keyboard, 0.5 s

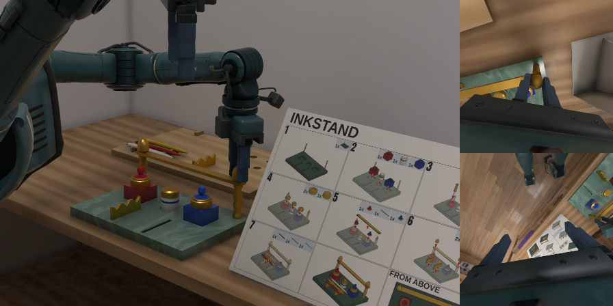R -60 211 1020, 0 100 0, -18 0 98, 110. L 31 499 1373, 0 100 0, 40 0 -92, 24. Base. Camera 613, 1 32 95, 100 -3 0

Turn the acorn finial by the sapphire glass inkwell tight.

L> e41 z15
